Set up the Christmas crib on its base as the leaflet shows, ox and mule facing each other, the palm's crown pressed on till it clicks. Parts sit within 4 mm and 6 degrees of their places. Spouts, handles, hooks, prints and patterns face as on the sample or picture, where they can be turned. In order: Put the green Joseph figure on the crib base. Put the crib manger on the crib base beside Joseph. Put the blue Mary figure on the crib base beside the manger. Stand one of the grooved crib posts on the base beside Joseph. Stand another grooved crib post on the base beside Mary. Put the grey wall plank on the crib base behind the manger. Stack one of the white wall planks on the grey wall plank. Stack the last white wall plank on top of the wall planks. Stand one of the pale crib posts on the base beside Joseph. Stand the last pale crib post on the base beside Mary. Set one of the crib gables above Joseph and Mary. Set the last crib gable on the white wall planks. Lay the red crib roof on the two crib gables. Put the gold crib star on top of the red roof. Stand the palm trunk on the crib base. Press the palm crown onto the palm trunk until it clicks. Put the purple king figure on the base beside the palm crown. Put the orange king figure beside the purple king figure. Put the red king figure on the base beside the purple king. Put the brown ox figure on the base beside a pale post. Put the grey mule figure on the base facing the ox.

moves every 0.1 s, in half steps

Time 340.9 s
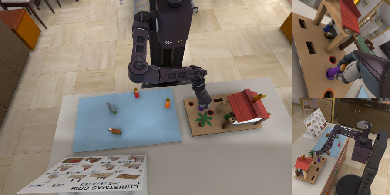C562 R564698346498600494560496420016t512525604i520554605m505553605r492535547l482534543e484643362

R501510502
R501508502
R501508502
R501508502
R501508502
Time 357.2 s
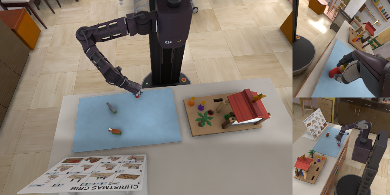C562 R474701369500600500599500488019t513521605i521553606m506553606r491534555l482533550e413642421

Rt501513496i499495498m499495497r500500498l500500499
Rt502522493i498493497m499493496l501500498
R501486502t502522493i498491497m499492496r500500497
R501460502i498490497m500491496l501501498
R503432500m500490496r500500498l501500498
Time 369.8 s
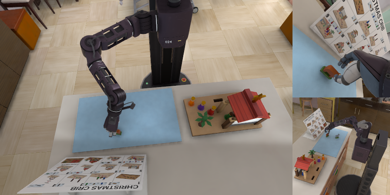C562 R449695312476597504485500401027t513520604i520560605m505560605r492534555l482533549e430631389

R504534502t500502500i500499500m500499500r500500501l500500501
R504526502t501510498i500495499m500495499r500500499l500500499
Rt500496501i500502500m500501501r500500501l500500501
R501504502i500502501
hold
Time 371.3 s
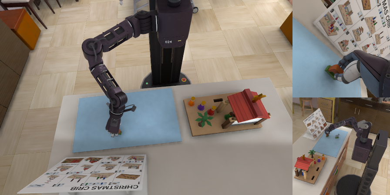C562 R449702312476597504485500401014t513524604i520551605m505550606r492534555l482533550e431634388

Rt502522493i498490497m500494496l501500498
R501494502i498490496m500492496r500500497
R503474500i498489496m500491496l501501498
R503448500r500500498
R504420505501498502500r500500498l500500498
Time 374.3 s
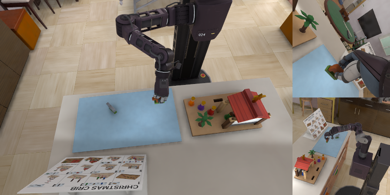C562 R508669342475597497513500401011t513527604i520550605m505550605r491535547l481535543e469625416

B489570500
B489573500
B489574500
B489575500
B489574500
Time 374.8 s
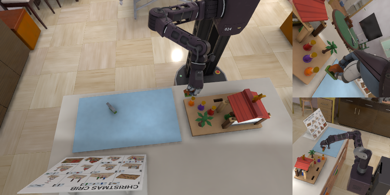C562 R550669351475597497513500401011t513527604i520550605m505550605r491535547l481535543e507625424

B489572500
B489571500
B490568500
B491567500
B491563500
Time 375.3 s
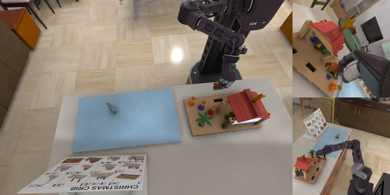C562 R586669360475597497513500401011t513527604i520550605m505550605r491535547l481535543e544625433

B491558500
B492554500
B493549500
B493545500
B494538500
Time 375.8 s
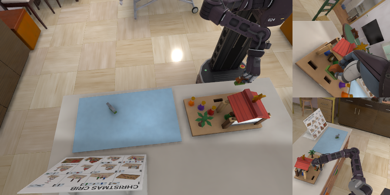C562 R612669366475597497513500401011t513527604i520550605m505550605r491535547l481535543e572625440

B495532500
B496525500
B497518500
B499512500
hold
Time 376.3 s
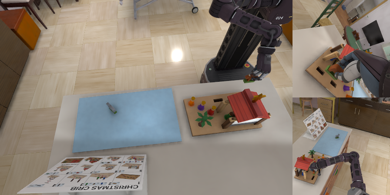C562 R622669368475597496513500401011t513527604i520550605m505550605r491535547l481535543e584625442

hold
hold
hold
hold
R498522501
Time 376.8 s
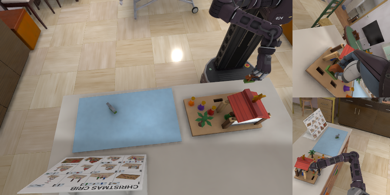C562 R623669368475597496513500401011t513527604i520550605m505550605r491535547l481535543e584625442

R492550499
R489574493500502500500t501519493r500501500
R492582486
R495578481
R498566476
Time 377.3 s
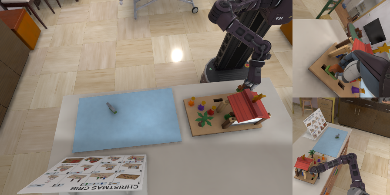C562 R620689365475597497512500401011t513527604i520550605m505551605r491536547l482535543e584630440

R500550474499500498500e512506477
R501534476
R502516486
hold
hold
hold
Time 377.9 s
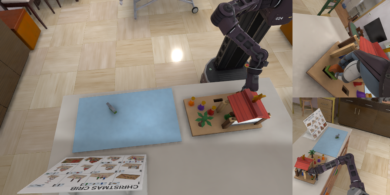C562 R620695361475597497512500401011t513527604i520550605m505551605r491536547l482535543e587631435

R501500502
R502504499502502499500
R502506499
R502506499502502499500
R500506500
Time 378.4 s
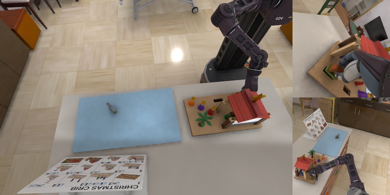C562 R620696360476597498511501401011t513527604i520550605m505551605r491536547l482535543e588632435

R501508502
R501510502
R501510502
R501510502
R503508500
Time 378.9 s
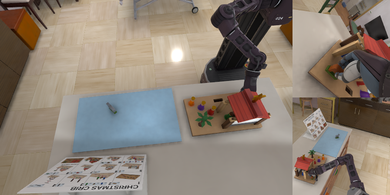C562 R620699360476597498511501401011t513527604i520550605m505551605r491536547l482535543e588633434

R503508500
R501508502
R501508502
R501506502
R501504502
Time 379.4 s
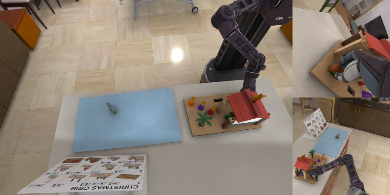C562 R620701360476597498511501401011t513527604i520550605m505551605r491536547l482535543e588634434

hold
hold
Rt501510497i499495499m499495498
Rt499500500i500499500m500499500
Rt500498500i500502500m500502500
Rt500496500i500504500m500504500
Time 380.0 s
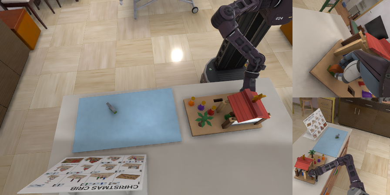C562 R620701360476597498511501401015t512525604i520552606m505552605r491536547l482535543e588634434

Rt500493500i500508500m500508500r500500501l500500501
Ri500508500m500508500r500497503l501498504
Rt500497500i500505500m500505500r500499504l500499503
Rm500501500r500498504l501498504
Rr500500505l500500503
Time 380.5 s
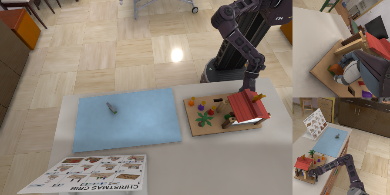C562 R620702360476597498511501401028t512519604i520559606m505559605r491534551l482533547e588634434

hold
R503486500r500500503l500500501
R503464500l500500501
R503444516500498500500
R503438542500494500500
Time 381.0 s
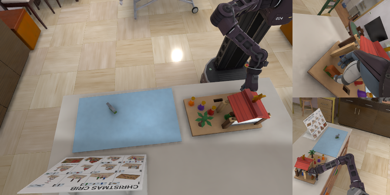C562 R620695361476597498511501401028t512519604i520559606m505559605r491534555l482534549e587632436

R509448552500484500500
R518468545500474500500
R526486533500466500500
R530496525500464500500
R529498520500464500500e494496515
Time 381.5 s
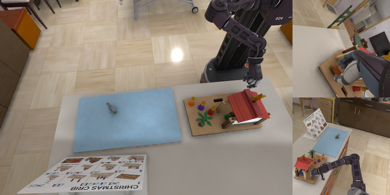C562 R625688372478597491537500407028t512519604i520559606m505559605r491534555l481534549e581632445

R528498519500464500500e493494516
R528498519500464500500e496500511
R528500519500464500500
R531500519500462500500
R529500520500464500500
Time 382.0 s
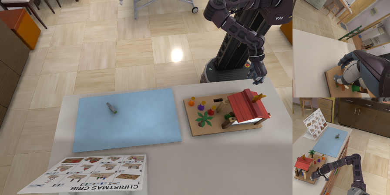C562 R632688376481597485563500422028t512519604i520559606m505559605r491534555l481534549e580632448

R528500519500464500500
R528500519500464500500
R528500519500464500500
R528498519500464500500
R525498516500468500500
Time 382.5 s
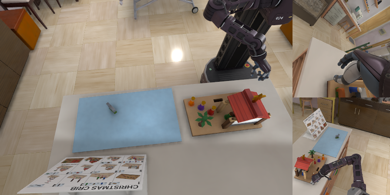C562 R639687381487597479586500449028t512519604i520559606m505559605r491534555l481534549e580633449

R521500514500474500500
R515500509500482500500
hold
hold
hold
B500499500
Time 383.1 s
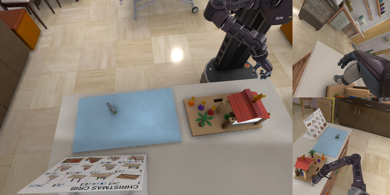C562 R641688382490597478591500458028t512519604i520559606m505559605r491534555l481534549e580633448

B500497501
B499493502
B499489502
B498485503
B498481504
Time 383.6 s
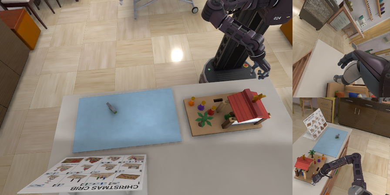C562 R638688382490597478591500459028t512519604i520559606m505559605r491534555l481534549e576633448

B498478505
B498475506
B497471507
B496468508
B496465508
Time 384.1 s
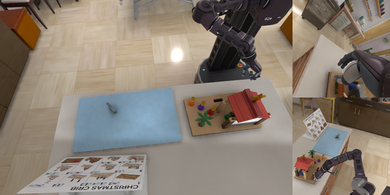C562 R627688381490597477592500461028t512519604i520559606m505559605r491534555l481534549e563633445

B496461509
B496458510
B496455510
R501500502 B495453511
B495451511
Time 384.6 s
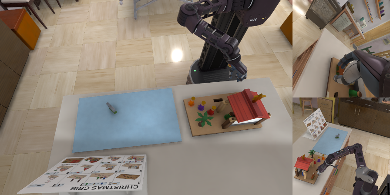C562 R610688379491597477593500464028t512519604i520559606m505559605r491534555l481534549e543633441

B495448512
B495445513
B494443513
B494440514
B494439514
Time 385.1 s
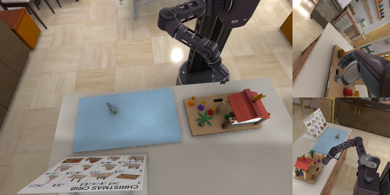C562 R584688376492597477595500469028t512519604i520559606m505559605r491534555l481534549e516633434

B494437515
B494437515
B494434515
B494434515
B494434515
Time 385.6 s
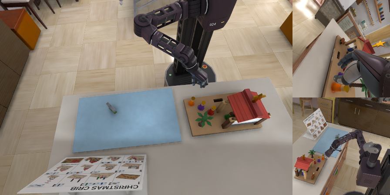C562 R559688371494597476596500474028t512519604i520559606m505559605r491534555l481534549e485633424

B494433516
B493432516
B493432516
B493432515
B494431516
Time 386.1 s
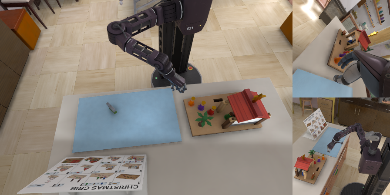C562 R528687362495597476598500480028t512519604i520559606m505559605r491534555l481534549e454633412

B494433516
B494433516
B494434515
B494435515
B494436515
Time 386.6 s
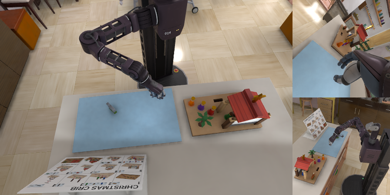C562 R500688353496597476599500486028t512519604i520559606m505559605r491534555l481534549e423633399

B494438514
B494439514
B494441514
B494442513
B494446512
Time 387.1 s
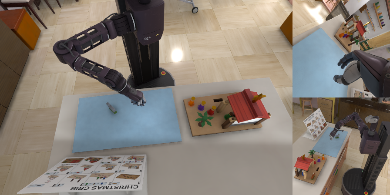C562 R476688343498597476600500491028t512519604i520559606m505559605r491534555l481534549e396633385

B495448512
B495450512
B495452511
B496456510
B496458510
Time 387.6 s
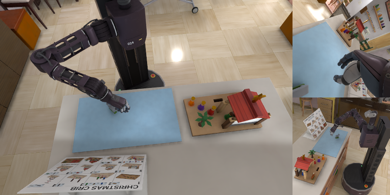C562 R456688335499597475600500495028t512519604i520559606m505559605r491534555l481534549e375633373

B496461509
B496464508
B497468507
B497472507
B497475506
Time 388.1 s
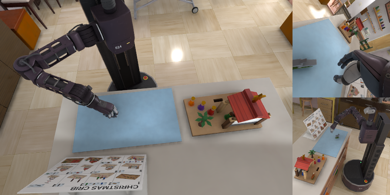C562 R443688328500597475600500498028t512519604i520559606m505559605r491534555l481534549e361633364

B498478505
B498481504
B499485504
B499489503
B499493502
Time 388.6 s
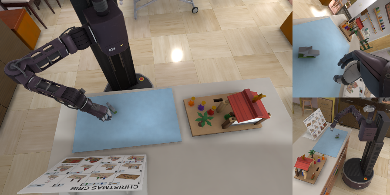C562 R436688324500597475600500499028t512519604i520559606m505559605r491534555l481534549e353633359

hold
hold
hold
hold
hold
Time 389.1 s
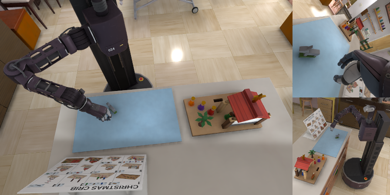C562 R436688324500597475600500500028t512519604i520559606m505559605r491534555l481534549e353633359

R497496513500492500500
R495494522500482500500
R498492530500472500500
R501490533500468500500
R504490533500466500500
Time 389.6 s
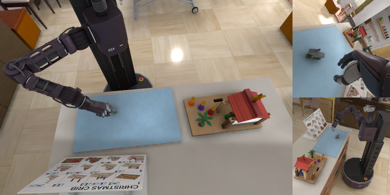C562 R435686330504597476599500517028t512519604i520559606m505559605r491534555l481534549e351633360

R504490533500464500500
R505492532500464500500
R506492533500464500500
R508490532500464500500
R509492531501466502500
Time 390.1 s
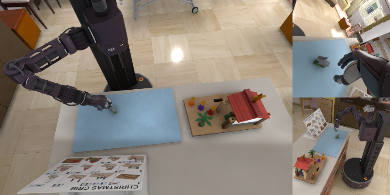C562 R436684337511597477590500544028t512519604i520559606m505559605r491534555l481534549e351633360

R511494530501466502500
R513498528500466500500
R513504526500468500500
R510514522500472500500e519496485
R507528515500482500500e514498489
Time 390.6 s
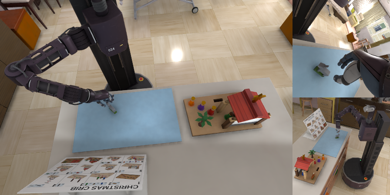C562 R439684344517597482572500569028t512519604i520559606m505559605r491534555l481534549e355632356

R503536507500492500500
R501526504
hold
hold
hold
